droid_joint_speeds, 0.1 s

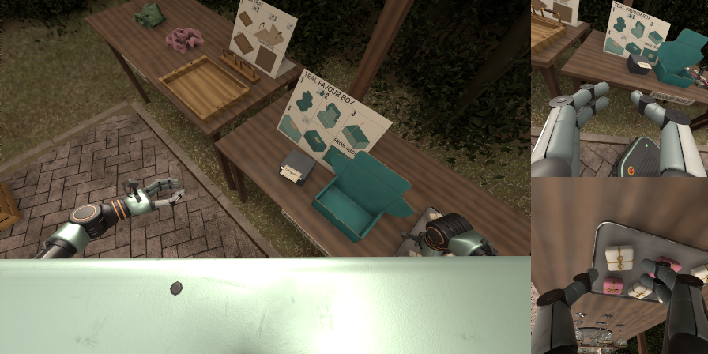R joints -38 55 103 34 -72 45, 211 -532 71, -14 -27 -95, 89 -46 0, 59, tips 0 -38 145, 12 37 146, -12 37 146. L joints -30 49 100 129 -40 3, 407 287 206, 57 -73 -36, -71 -67 24, 30, tips 0 24 146, 12 -23 147, -12 -23 147. Torso joints 862. Base. Camera 116 -1 825, 47 0 -88, -1 -100 0

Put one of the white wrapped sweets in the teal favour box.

[0.17, -0.37, -0.32, -0.34, 0.05, -0.35, 0.53, 0.000, 0.000, 0.000, 0.000, 0.000, 0.000, 0.000, 0.000, 0.000, 0.00, 0.00, 0.01, 0.00, 0.01, 0.00, 0.76, 0.000, 0.000, 0.000, 0.000, 0.000, 0.000, 0.000, 0.000, 0.000, -0.001, 0.000, 0.000, 0.00]
